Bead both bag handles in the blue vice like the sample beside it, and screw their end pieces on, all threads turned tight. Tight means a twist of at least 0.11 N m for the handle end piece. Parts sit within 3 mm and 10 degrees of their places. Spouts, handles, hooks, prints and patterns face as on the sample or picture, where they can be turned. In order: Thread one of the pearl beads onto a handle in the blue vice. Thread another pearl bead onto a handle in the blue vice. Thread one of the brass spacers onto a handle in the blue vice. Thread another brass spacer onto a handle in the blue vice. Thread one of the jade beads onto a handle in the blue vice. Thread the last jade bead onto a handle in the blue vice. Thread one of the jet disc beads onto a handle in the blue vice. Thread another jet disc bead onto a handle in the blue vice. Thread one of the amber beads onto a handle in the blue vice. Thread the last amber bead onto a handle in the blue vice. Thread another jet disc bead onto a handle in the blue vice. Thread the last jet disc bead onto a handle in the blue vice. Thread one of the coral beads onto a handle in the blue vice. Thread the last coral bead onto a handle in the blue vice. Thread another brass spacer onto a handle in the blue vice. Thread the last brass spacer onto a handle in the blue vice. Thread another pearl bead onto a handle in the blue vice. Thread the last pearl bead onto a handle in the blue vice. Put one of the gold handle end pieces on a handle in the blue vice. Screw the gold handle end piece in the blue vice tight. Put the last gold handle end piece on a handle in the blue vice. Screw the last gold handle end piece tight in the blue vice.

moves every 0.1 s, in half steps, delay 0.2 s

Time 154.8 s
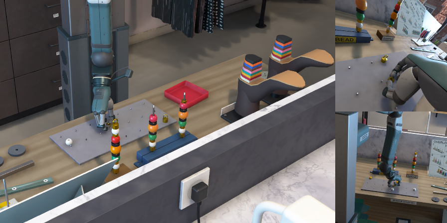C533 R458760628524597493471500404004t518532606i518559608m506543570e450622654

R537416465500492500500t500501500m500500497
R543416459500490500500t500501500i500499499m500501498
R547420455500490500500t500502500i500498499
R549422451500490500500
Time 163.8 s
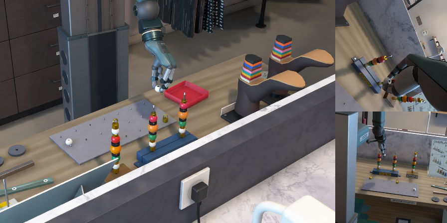C533 R502714618479595479572500430006t515532624i516562625m507544563e481577667

R557486482500492500500
R536492489500494500500
R518498494
R506500500
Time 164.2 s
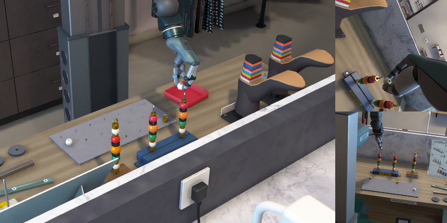C533 R516710613481596478577500436006t515532624i516562625m507544563e486576670

hold
hold
R500506500
R498512498
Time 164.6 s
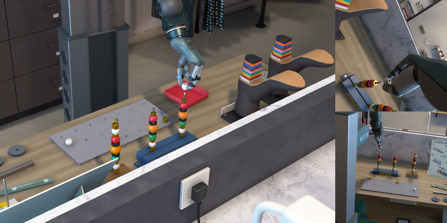C533 R517709613481596477577500436006t515532624i516562625m507544563e486577670

R498516498
R498518500
R500524500
R500528500
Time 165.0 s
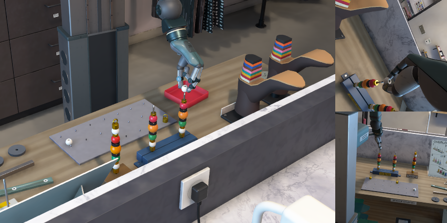C533 R517712613481596477577500436006t515532624i516562625m507544563e486579669

R500528500
R500522500t500509498i501491498m500501499
R500514500t500503499i500497499m500501500
Rt500499500i500501500m500499500
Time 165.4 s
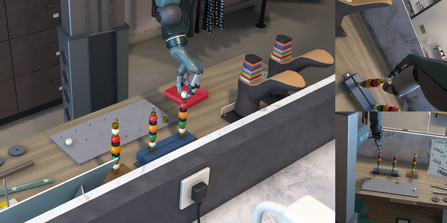C533 R517718613481596478577500436006t515532624i516562625m507544563e487584667

Rt500497500i500503500m500499501
Rt500495500i500505500
Rt500494500i500506500m500501504
Ri500504500m500500506
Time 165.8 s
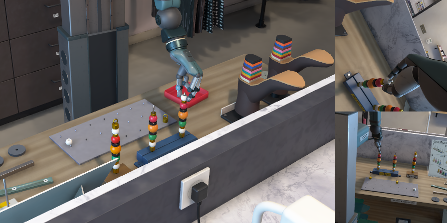C533 R517719613481596477577500436009t515530624i515564625m507544563e487585667

Rm499499507
R502496504m499500506
R508486510500498500500m500500502
R510474516m500500502
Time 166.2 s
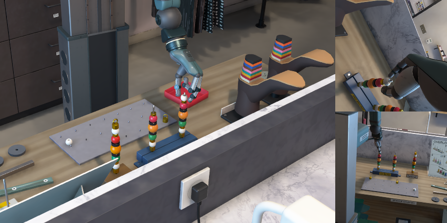C533 R517719613481596477577500436017t515525624i515570625m506543570e487584667

R507462520500498500500m500500502
R489462520500502498500
R458472513502514494500
R426486504504526490500
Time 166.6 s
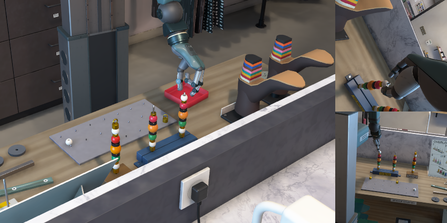C533 R518713616482596477578500437017t515524624i515570625m506543573e487578670

R402502497506538486500
R390514491506546482500
R386524489507552478500
R384530489507554476500
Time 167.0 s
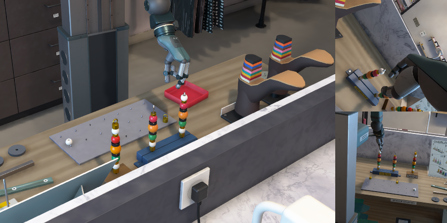C533 R505710618485597483566497425017t515524624i515570625m506543574e481575668

R386536489505556474500
R386542489503558474500
R388544489503558472500
R388546489501558472500
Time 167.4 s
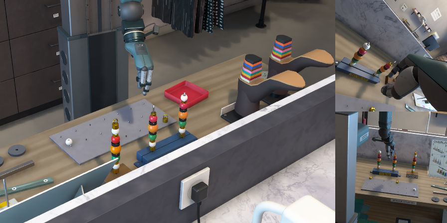C533 R482717616497600491530492405017t515524624i515570625m506543574e467579661

R390550491499558472500
R392554491497556472500
R394556491497554474500
R396558493497552476500
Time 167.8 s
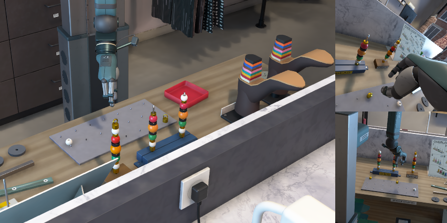C533 R457728613517598489480492402017t515524624i515570625m506543574e448593655

R398560495495548478500
R402560497495544480500
R412556498494538484500
R428546498496528490500
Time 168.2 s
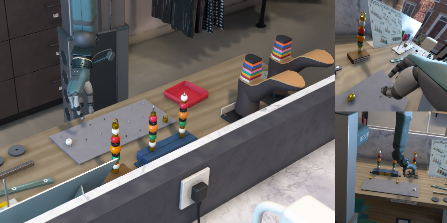C533 R437741611529593478445497417017t515524624i515570625m506543574e434607654

R450532499498518494500
R470518501498510498500
R484508502
hold
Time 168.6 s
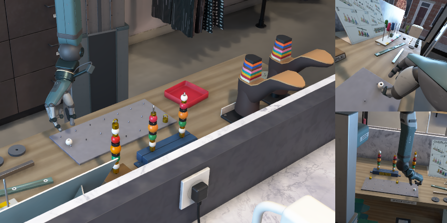C533 R424749610531590470430500428017t515524624i515570625m506543574e427616656

hold
hold
R506508496
R512518488500498500500
R520532483500494500500
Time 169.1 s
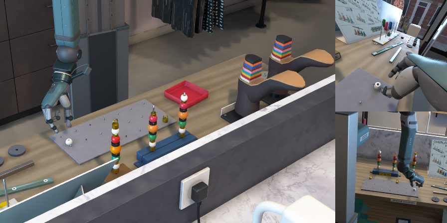C533 R423750610531590469430500429017t515524624i515570625m506543574e427617656

R523540479500494500500t500504500i500495500
R516538486
R506528494500498500500t500504500i500495500
R502514498t500503500i500495500
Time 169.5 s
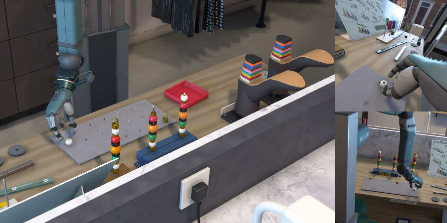C533 R427757606532590471432500426014t515526624i515567625m506543574e430625656

Rt500503500i500495500
Rt500503500i500495500
Rt500501500i500497499
R500498500t500506498i501493497m500500498
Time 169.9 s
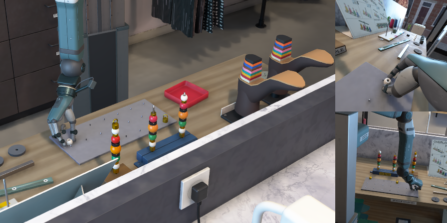C533 R428760606532590471433500426009t515529624i515562626m506544574e430627656

R500488500t501512497i502489496m500500497
R502472498t501513496i502489496m500500497
R518448496500496500500i502489497m500500497
R536430493500492500500m500500497
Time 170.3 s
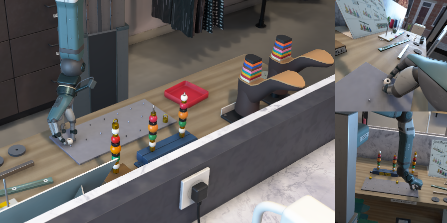C533 R428758606532590471433500426007t515530624i516560625m506544572e430624656

R556420488500488500500m500500497
R572418484500484500500i502488496m500500497
R583422482502482500500
R589426480502482500500t502511497m500500497
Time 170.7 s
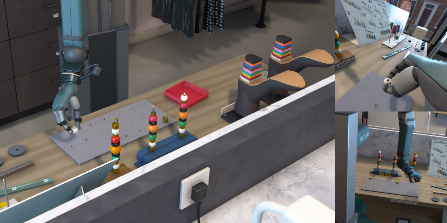C533 R436743604534590473438500422006t515531624i516561625m506544568e437608654

R593432479500482500500
R595434479500480500500i501488496m500500497
R597438481500480500500
R599442481500480498500
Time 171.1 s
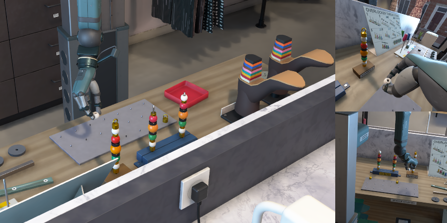C533 R455728600537590478449500414006t515531624i517561625m506544565e449593655

R603446479500482498500
R603450477500480500500
R599460479500482500500
R589470482500484500500
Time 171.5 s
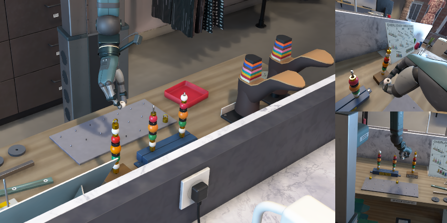C533 R475715596540590483462500408006t515531624i516561625m507544563e460584658

R566482488500488500500
R544490493
R522496497500498498500
R508500498
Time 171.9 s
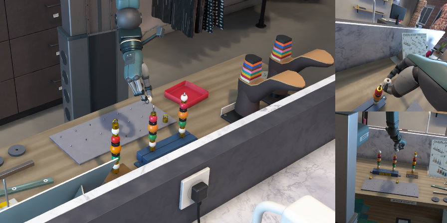C533 R491710593541590488472500404006t515531624i516561625m507544563e467582660

hold
hold
R500506502
R498512504
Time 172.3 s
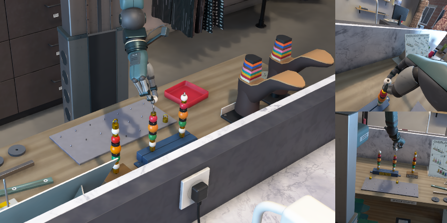C533 R493710593542590488472500404006t515531624i516561625m507544563e468582660

R498516502
R500518500t503511497m500501499
R500524500
R500528500
